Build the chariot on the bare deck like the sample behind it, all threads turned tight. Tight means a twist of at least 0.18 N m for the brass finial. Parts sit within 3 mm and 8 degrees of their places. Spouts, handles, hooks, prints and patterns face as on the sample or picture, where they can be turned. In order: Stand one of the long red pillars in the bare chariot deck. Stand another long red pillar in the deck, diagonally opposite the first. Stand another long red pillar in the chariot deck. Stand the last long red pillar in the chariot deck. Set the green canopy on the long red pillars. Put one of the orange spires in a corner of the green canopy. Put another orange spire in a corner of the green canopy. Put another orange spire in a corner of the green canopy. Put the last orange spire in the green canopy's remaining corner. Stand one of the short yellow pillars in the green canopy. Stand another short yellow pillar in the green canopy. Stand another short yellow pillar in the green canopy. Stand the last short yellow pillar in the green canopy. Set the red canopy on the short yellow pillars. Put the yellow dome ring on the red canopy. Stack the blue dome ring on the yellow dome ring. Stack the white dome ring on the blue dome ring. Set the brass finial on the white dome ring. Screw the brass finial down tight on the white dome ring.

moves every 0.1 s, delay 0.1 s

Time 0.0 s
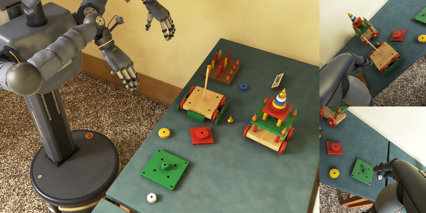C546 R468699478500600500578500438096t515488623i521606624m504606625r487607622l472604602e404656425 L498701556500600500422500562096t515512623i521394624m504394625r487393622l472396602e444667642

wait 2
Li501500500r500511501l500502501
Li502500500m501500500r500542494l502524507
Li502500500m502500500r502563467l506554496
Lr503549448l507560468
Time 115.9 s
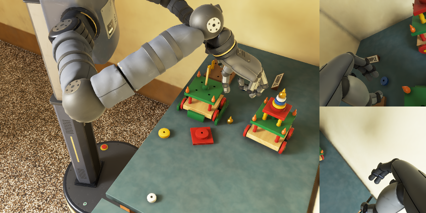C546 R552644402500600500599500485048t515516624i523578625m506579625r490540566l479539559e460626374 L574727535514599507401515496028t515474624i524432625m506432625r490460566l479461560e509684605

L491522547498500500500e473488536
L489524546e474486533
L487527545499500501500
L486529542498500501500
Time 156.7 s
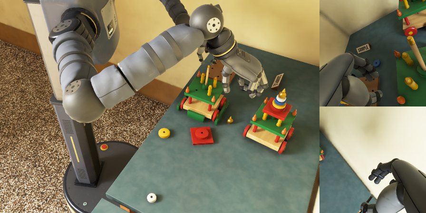C546 R552644402500600500599500485048t515516624i523578625m506579625r490540566l479539559e460627374 L556731545507600500400507506026t515473624i524432626m506432625r490459562l478460556e498676622

L521512548500494498500r500500502
L520515549500494499500r500500502l500500501
L520516549500494499500r500500502
L519517548500494499500
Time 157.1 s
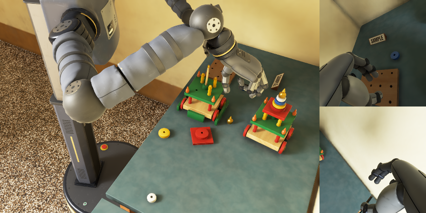C546 R552644402500600500599500485048t515516624i523578625m506579625r490540566l479539559e460627374 L565736567509600501400509497027t515474624i524432625m506432625r490459564l479461559e491670630

L519519547500494499500
L520520547500494498500e497496503
L519522546500495498500
L518522545501495498500
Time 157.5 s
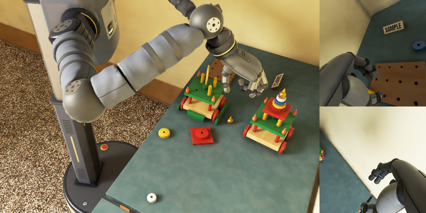C546 R552644402500600500599500485048t515516624i523578625m506579625r490540566l479539559e460627374 L572743585510600501401510489027t515474624i524432625m506432625r490459566l479461559e488668633

L516521539501494499500
L513518531500494499500
L507511517500496499500
hold
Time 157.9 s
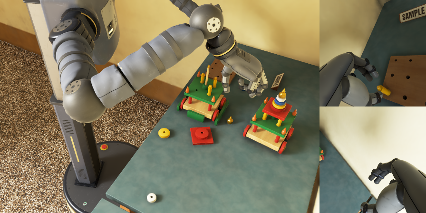C546 R552644402500600500599500485048t515516624i523578625m506579625r490540566l479539559e460627374 L581754605511599502403512480027t515474624i524432625m506432625r490459566l479461559e488670631

hold
hold
hold
hold
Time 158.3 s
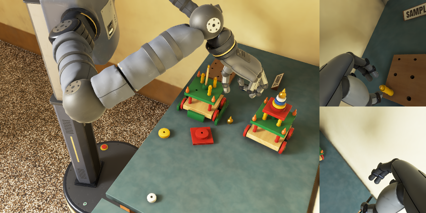C546 R552644402500600500599500485048t515516624i523578625m506579625r490540566l479539559e460627374 L581754606512599503403512478027t515474624i524432625m506432625r490459566l479461559e488671631

L500515500t500495500i500504500m500505500
L500528500
L500527500t500495500i500504500m500505500
L500518500t500496500i500504500m500505500
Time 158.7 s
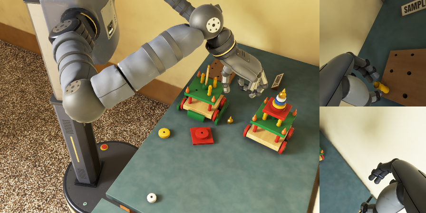C546 R552644402500600500599500485048t515516624i523578625m506579625r490540566l479539559e460627374 L581762606512599503403512478019t515470624i524436625m506436626r490459566l479461559e489674629

L500509500t500496500i500504500m500505500
Lt500496500i500504500m500506500
Lt500496500i500505500
Lt500499500i499500500m500501499
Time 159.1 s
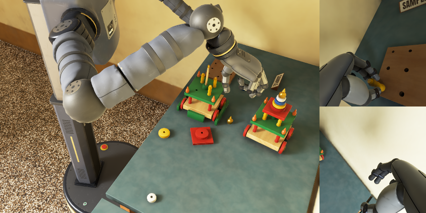C546 R552644402500600500599500485048t515516624i523578625m506579625r490540566l479539559e460627374 L581765606512599503403512478009t515466624i524440625m506442626r490459566l479461559e490677627

Lt501495498i499502499m500503498r500500499l500500499
Lt501491497i499503499m500504498r500500497l500500497
L500497500t501491497i500504498l501500497
L499492500i500504499r500500497
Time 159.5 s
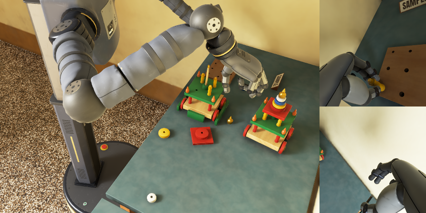C546 R552644402500600500599500485048t515516624i523578625m506579625r490540566l479539559e460627374 L581765606512599503403512478006t515464624i523441625m506444625r490459564l478461557e490677627

L499487500t500492498i499504499m500504499r500500497l501499498
L499483499500501500500l501499498
L493477494500504500500i499506498m500504498r500500497l500500498
L486471488500508500500t500491497m500505498l500500498
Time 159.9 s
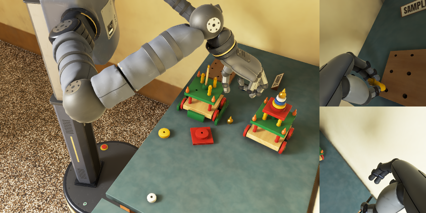C546 R552644402500600500599500485048t515516624i523578625m506579625r490540566l479539559e460627374 L581759605512599503403512480005t515463624i523441625m506444625r490459561l479460555e489674629

L478469479500510500500r500499497l500500498e488475516
L473470473500510500500t500490497l500499498e489475514
L471472468500510500500r500499498
L470474466500510501500
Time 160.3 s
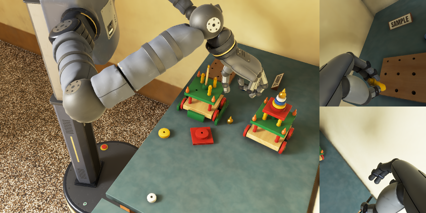C546 R552644402500600500599500485048t515516624i523578625m506579625r490540566l479539559e460627374 L571746596513599501401513494005t515463624i524442625m506444625r490459557l479459552e484664636

L470476465500510501500r500499499l500499499
L470478464499509500500
L471480462499509500500
L472482461500510501500
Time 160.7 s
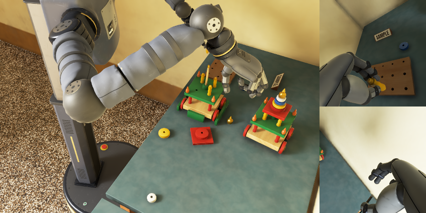C546 R552644402500600500599500485048t515516624i523578625m506579625r490540566l479539559e460627374 L559736582513599499401513506005t515463624i524442625m506444625r490458556l478458551e479658639

L473483459500510501500
L475485457500510500500
L477487456500510500500
L478489455500509500500
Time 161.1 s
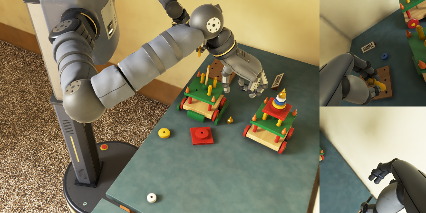C546 R552644402500600500599500485048t515516624i523578625m506579625r490540566l479539559e460627374 L547729564512599498403513521005t515463624i524442625m506445625r490458556l478458551e480659638

L480491453499506501500e521523484
L483494452500503501500e527530476
L488498450500501500500e530536468
L492502449
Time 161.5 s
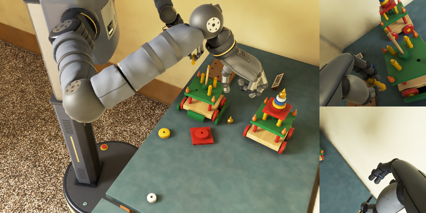C546 R552644402500600500599500485048t515516624i523578625m506579625r490540566l479539559e460627374 L539725544512599497405512530004t515463624i524442625m506445625r490458556l478458551e489670631

L499508449
L505512452
L510514460
L512514471
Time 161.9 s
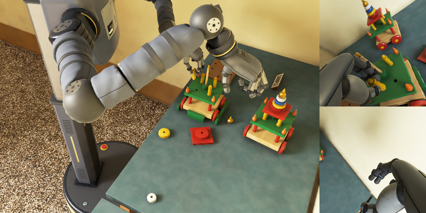C546 R552644402500600500599500485048t515516624i523578625m506579625r490540566l479539559e460627374 L538728522512599497405512530004t515463624i524442625m506445625r490458556l478458551e501686612

L508509485
L503503496
hold
hold
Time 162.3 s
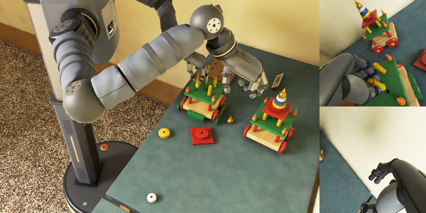C546 R552644402500600500599500485048t515516624i523578625m506579625r490540566l479539559e460627374 L541732514512599497405512530004t515463624i524442625m506445625r490458556l478458551e504691604

L499500500
hold
L499504500501500500500
L498511500502500499500e500502498
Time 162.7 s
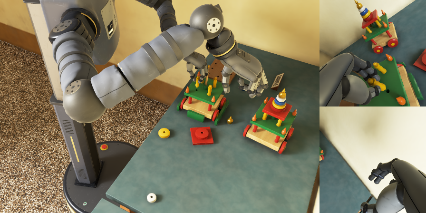C546 R552644402500600500599500485048t515516624i523578625m506579625r490540566l479539559e460627374 L541732514512599496405512530004t515463624i524442625m506445625r490458556l478458551e504691604

L498513501
L500509501
L502505501
L502504501
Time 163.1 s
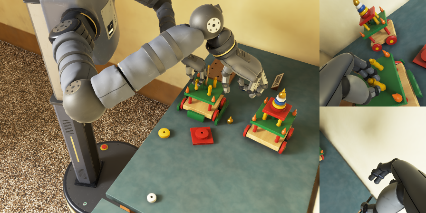C546 R552644402500600500599500485048t515516624i523578625m506579625r490540566l479539559e460627374 L541737514513599498405513530004t515463624i524442625m506445625r490458556l478458551e503692604

L501505501
L500507500
L500507500
hold
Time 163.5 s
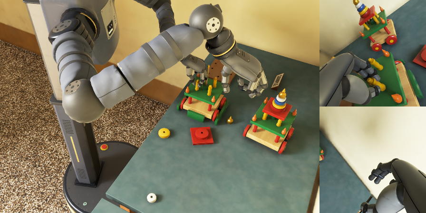C546 R551644402500600500599500485048t515516624i523578625m506579625r490540566l479539559e460627374 L541738514513599498406513530004t515463624i524442625m506445625r490458556l478458551e502692604

L500505501
hold
hold
L501500500500500500500
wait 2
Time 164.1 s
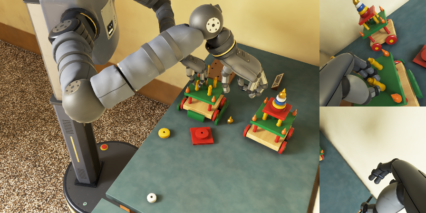C546 R551644402500600500599500485048t515516624i523578625m506579625r490540566l479539559e460627374 L541738514513599498406513530004t515463624i524442625m506445625r490458556l478458551e502692604

hold
hold
L500500500
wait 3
Lt500493498i499505499m500503499
L500502500t500497499i500502499m500501499
L499504501t500501500i500499500m500499500
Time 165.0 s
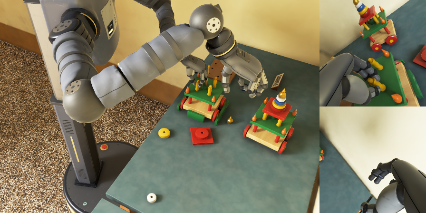C546 R552644402500600500599500485048t515516624i523578625m506579625r490540566l479539559e460627374 L541738514513599498406513530005t515463624i524442625m506445625r490458556l478458551e502692604

L499505501t500502500i500498500m500498500
Lt500503500i500497500m500497500
Lt500504500i500496500m500496500
Lm500496500
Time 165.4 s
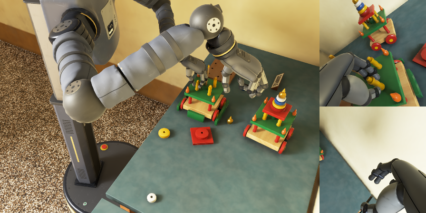C546 R552644402500600500599500485048t515516624i523578625m506579625r490540566l479539559e460627374 L541739514513599498406513530011t515466624i525439625m506442625r490458556l478458551e502693604

Li500499500m500496500r500500501l500500501
L500499500t500501500i499501500m500497500r500501502l501502503
L501494500501500502500t500501500i499501500r500502506l501503503
L501488499501500504500r500501504l500501502
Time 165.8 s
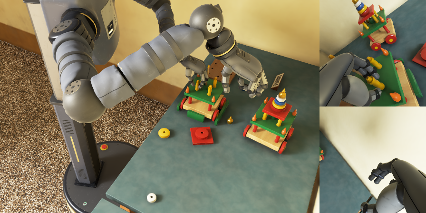C546 R552644402500600500599500485048t515516624i523578625m506579625r490540566l479539559e460627374 L541739515513599498405513530016t515468624i524437625m506437625r490459558l479460553e502693604

L502485498500500505500t500501500l501502503
L502485499500500505500r500500502l500499504
L501490499l500499503
L500496500500500501500r500500502l500500503
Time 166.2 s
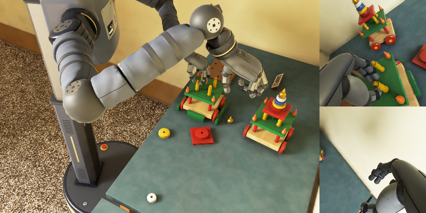C546 R552644402500600500599500485048t515516624i523578625m506579625r490540566l479539559e460627374 L542733514506600499405506530017t515469624i524437625m506437625r490459563l479461557e505691603

Lr500500502l500500502
hold
Lt500498500i500503500m500503500r500500502l500500501
Lt500496500i500505500m500505500
Li500505500m500505500
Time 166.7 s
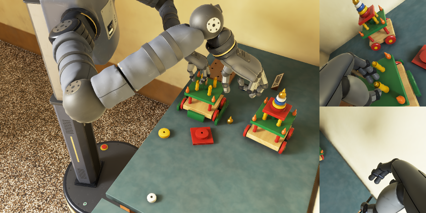C546 R552644402500600500599500485048t515516624i523578625m506579625r490540566l479539559e460627374 L542733514506600499405506530017t515469624i524437625m506437625r490459565l478461560e505690603

Lt500496500i500504500m500504500
Lt500497500m500503500
Ll500500499
Lt501494498i499504498m500504498r500500498l501500498
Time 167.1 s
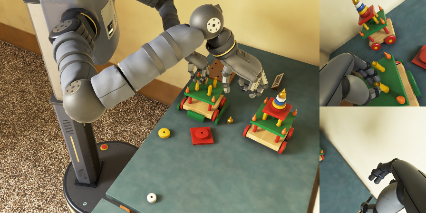C546 R552644402500600500599500485048t515516624i523578625m506579625r490540566l479539559e460627374 L542733514506600499405506530005t515464624i524443626m506443625r490460566l478461560e505690603

Lt501490497i499506498m500505498r500500497l501500497
Lm500506497
Lr500500497l501500497
Lr499500497
Ll500500498
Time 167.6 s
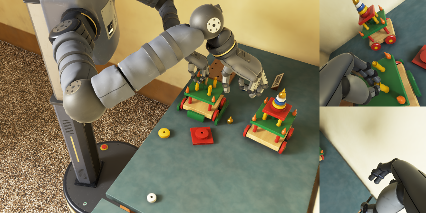C546 R552644402500600500599500485048t515516624i523578625m506579625r490540566l479539559e460627374 L542733514506600499405506530002t515462624i524445625m507444625r491460562l479461556e505690603

L500501500r500500497l500500498
L499504500
L498507501t501493498r500499497l500499498
L497510501l500499498
L498513501
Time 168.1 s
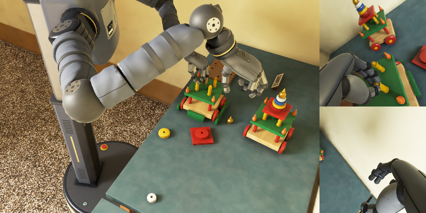C546 R552644402500600500599500485048t515516624i523578625m506579625r490540566l479539559e460627374 L542733514506600498405506530002t515462624i524445625m507444625r490460559l479461554e505690603

L500514501r500499499l500499499
L499516501
Lt501492497i499504499r500499499l500499499
L499516501r499499499
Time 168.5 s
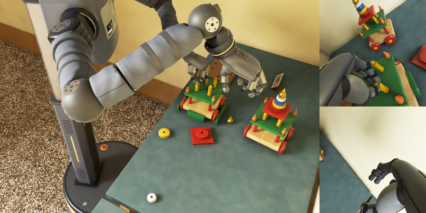C546 R551644402500600500599500485048t515516624i523578625m506579625r490540566l479539559e460627374 L541734514507600498405508530002t515462624i524446625m506444625r490459557l478459552e504691603

Lr499499499
hold
L498515502
L498511501
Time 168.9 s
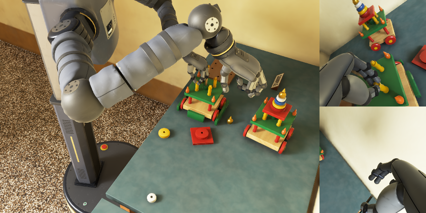C546 R551644402500600500599500485048t515516624i523578625m506579625r490540566l479539559e460627374 L541734514508600498405508530002t515462623i523446625m506444625r490457556l478458551e504691603

L499506501
L499504501
L499502501e502497501
hold
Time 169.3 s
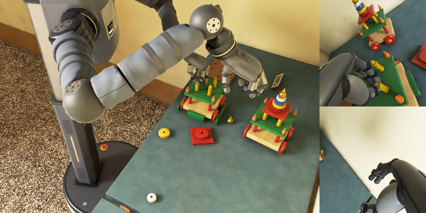C546 R552644402500600500599500485048t515516624i523578625m506579625r490540566l479539559e460627374 L541734514506600498405506530002t515462623i524446625m507444625r490457556l478458551e504691603

hold
hold
L499501500t501495499i499503499m500503499
L499500500t500499500i500501500m500501500
L500499500t500501500i500499500m500499500
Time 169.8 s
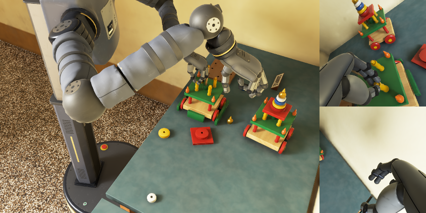C546 R552644402500600500599500485048t515516624i523578625m506579625r490540566l479539559e460627374 L541734514506600499405506530002t515462623i524445625m507444625r490457556l478458551e505690603

L500496500t500503500i500497500m500497500
L500490500t500504500i500496500m500496500
L499485498t500508500i500491500m500492500r500501502l500501501
L494486484500500501500t500516501i500483500m500485500r500501504l500501504
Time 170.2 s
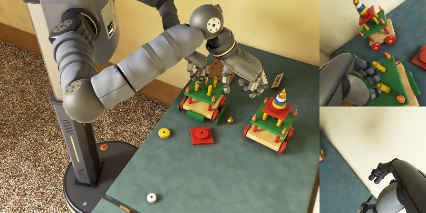C546 R552644402500600500599500485048t515516624i523578625m506579625r490540566l479539559e460627374 L541731514506600499405506530010t515466623i524442625m507440625r490458556l478458551e505690603

L490491468t500523501i500478500m500478500l500501503
L492503457t500524501i500476500m500477500r500501506l501501505e513513457
L496515453l501500503e510514454
L501525455500500501500r500501505l500500503e504514457
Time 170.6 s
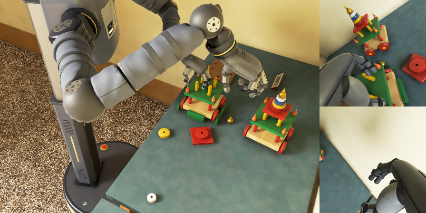C546 R552644402500600500599500485048t515516624i523578625m506579625r490540566l479539559e460627374 L538730500505600499405505530062t515492625i524415626m507415626r490459562l478460556e510693591

L505532460500500501500i500498500r500500502l500500502e500513461
L509538466r500500502
L511541470500500500500
L513543473500500501500
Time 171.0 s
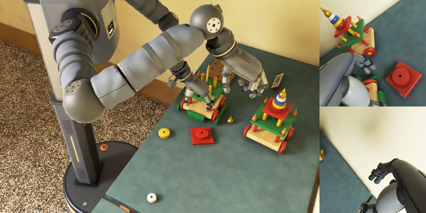C546 R552644402500600500599500485048t515516624i523578625m506579625r490540566l479539559e460627374 L540744483503600499405503530070t515496625i524410625m507411625r490460566l478460559e510699574

L515544475l501501501
L514540481e496505476
L512532487
L508518494
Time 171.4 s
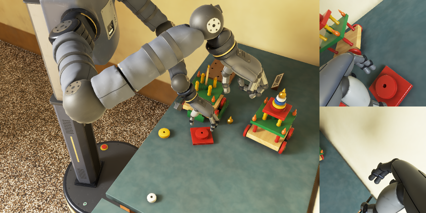C546 R552644401500600500599500485048t515516624i523578625m506579625r490540566l479539559e460627374 L546762473502600500405502530070t515496625i524410625m507411625r490460566l479461559e508702561

L502507498
L500501501500500500500
hold
hold
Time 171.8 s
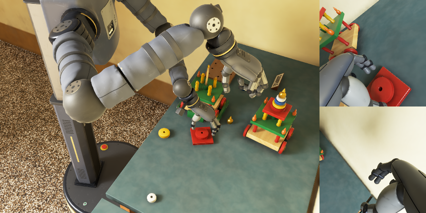C546 R552644402500600500599500485048t515516624i523578625m506579625r490540566l479539559e460627374 L547765472502600500405502530070t515496625i524410625m507411625r490460566l479461560e507703558

L498502501
L497504501
L497509501
L499513501
L499513501
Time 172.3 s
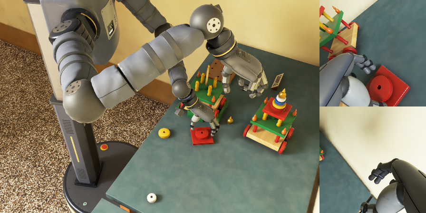C546 R552644402500600500599500485048t515516624i523578625m506579625r490540566l479539559e460627374 L546767472502600500405502530070t515496625i524410625m507411625r490460566l479461560e506704558

L499510500
hold
L500501500
hold
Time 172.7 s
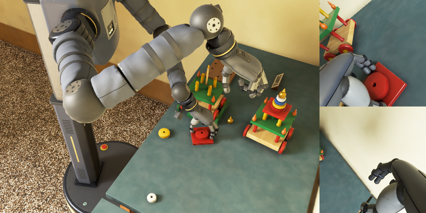C546 R552644402500600500599500485048t515516624i523578625m506579625r490540566l479539559e460627374 L546771472502600500405502530071t514496625i524410625m507411625r490460566l479461560e505705557

hold
Lt501494500i500508500m500508500
Lt501490500i500512500m500512500
Li500511500m500511500
Lt501490500i500505500
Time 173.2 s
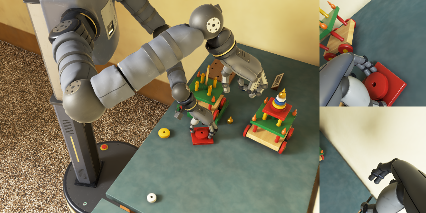C546 R552644402500600500599500485048t515516624i523578625m506579625r490540566l479539559e460627374 L546771472502600500405502530058t514493625i524420626m507420626r490460566l479461560e505705557

Lt501500500i500501500m500501500
Lt501493500i499504500m499504499r500500498l500500499
Lt501487499i499508499m499508498r500500497l501500497
Lt501484498i499509498m500509497
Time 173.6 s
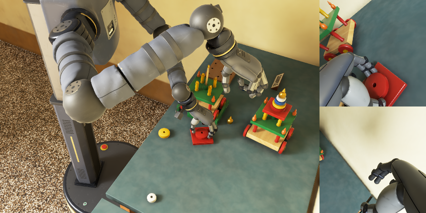C546 R552644402500600500599500485048t515516624i523578625m506579625r490540566l479539559e460627374 L546771472502600500405502530051t515489625i524422626m506422625r490460565l479461559e505705557

Lt501482497i499511498m500511497r500500497l501499497
Lt501482497i499512498m500512497r500500497
Lm500511498r500500497l500500498
Lr500500497l500500498
hold
Li499510499r500499497l500499498
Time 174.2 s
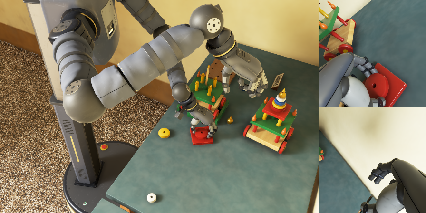C546 R552644402500600500599500485048t515516624i523578625m506579625r490540566l479539559e460627374 L546771472502600500405502530048t515487624i524425625m506425625r490460561l479460555e505705557

L500498500
L500492501499501500500
L501481501499504500500t500482498r500499499l500499499
L501470501500508500500t500484498i499508498m500509498r500499499e513488512
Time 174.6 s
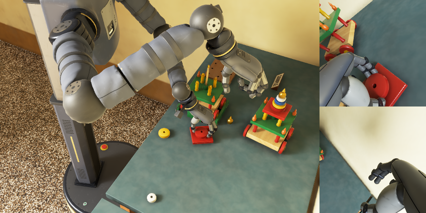C546 R552644402500600500599500485048t515516624i523578625m506579625r490540566l479539559e460627374 L546769472502600499405502531047t515488624i524425626m506425625r490459557l478459552e505705558

L501459502500510500500t500485498m500508498r500499499l500499499e518483515
L501451503500510500500t501487499i499506499m500507499r500499499e519481517
L503448506500509500500e519480517
L505447509500509500500t501486498r499499499e519478518
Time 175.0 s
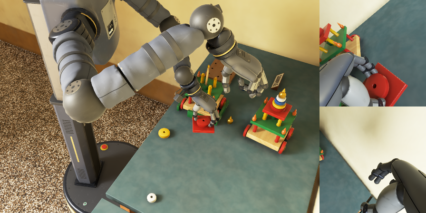C546 R552644402500600500599500485048t515516624i523578625m506579625r490540566l479539559e460627374 L547750473502600499410502544048t515488624i524425625m507425626r490458556l478458551e512698565

L508448513500510500500i499507499e518476520
L511451518500510500500t500486499e516474523
L515455524500509501500
L518460530500509501500
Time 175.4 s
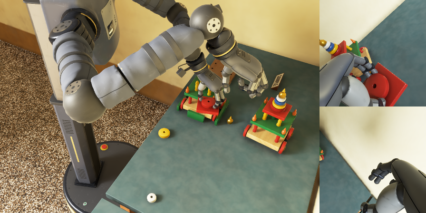C546 R552644402500600500599500485048t515516624i523578625m506579625r490540566l479539559e460627374 L551728480502600499418503557048t515488624i524425625m507425626r489457556l478458551e520688574

L521466535500510500500
L524471538500510500500t500487499i499506499
L525473540500509500500
L525475540500509500500
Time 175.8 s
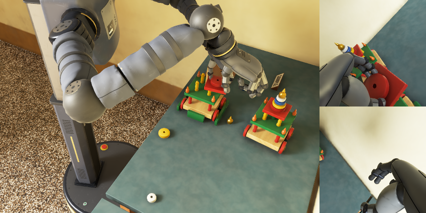C546 R552644402500600500599500485048t515516624i523578625m506579625r490540566l479539559e460627374 L560714495502600498427502568048t515488625i524425625m507425626r489457556l478458551e522677589

L521478536500509500500
L517481528500509500500
L509489515
L503496505t501486499m499507498e500494504
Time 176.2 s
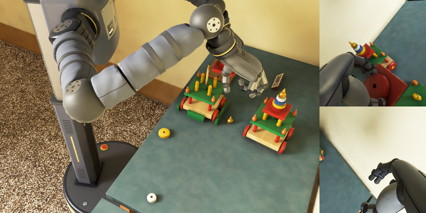C546 R552644402500600500599500485048t515516624i523578625m506579625r490540566l479539559e460627374 L568706508502600498436503577048t515488625i524425625m507425626r489457556l478458551e520669601

L500500500
hold
hold
hold
